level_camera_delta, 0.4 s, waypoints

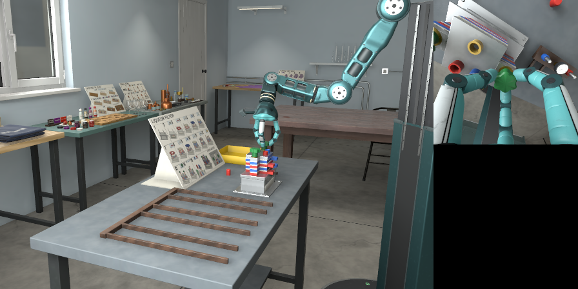R 193 349 1588, 1 100 0, 38 0 92, 27, tips 0 -22 151, 19 11 152, -18 10 151. Base. Camera 1316, 0 22 98, 100 -1 0

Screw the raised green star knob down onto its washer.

R501499500500525500485t500521489i474485483m525485483 B500500500
